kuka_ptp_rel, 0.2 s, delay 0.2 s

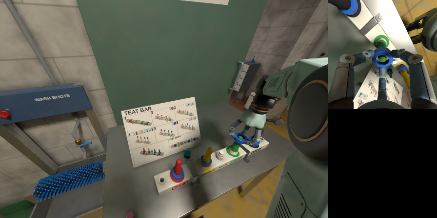R joints 51 1 102 11 72 -167, 271 -292 173, -1 5 -100, -38 92 5, 44, tips 0 -29 146, 25 15 146, -27 15 146. Torso joints 127. Base. Camera 71 179 574, 77 -29 -56, -36 -93 0

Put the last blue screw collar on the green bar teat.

PTP_REL {A1 -0.54, A2 1.34, A3 2.12, A4 0.29, A5 -3.49, A6 -0.21}
GRIP(29.0)
SET_index({index_x 0.3, index_y 1.4, index_z 1.2})
SET_middle({middle_x 1.1, middle_y 0.3, middle_z -1.0})
